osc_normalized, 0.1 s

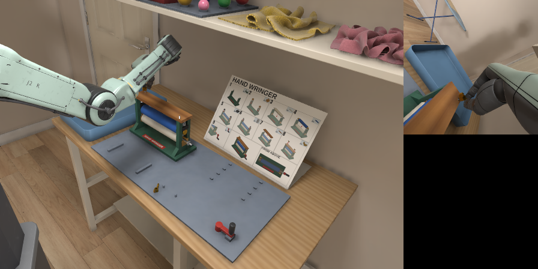R 635 -450 216, 34 -15 -93, 76 63 18, 0, tips 19 44 149, 23 62 150, 8 53 79, -14 50 70. Base. Camera -455 -267 713, 77 -32 -56, -34 -94 6

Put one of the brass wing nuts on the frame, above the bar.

[0.000, 0.000, 0.000, 0.000, 0.000, 0.000, 0.99, 0.000, 0.000, 0.000, 0.000, 0.000, 0.000, 0.000, 0.000, 0.000, 0.000, 0.000, 0.000, 0.000, 0.000, 0.000]
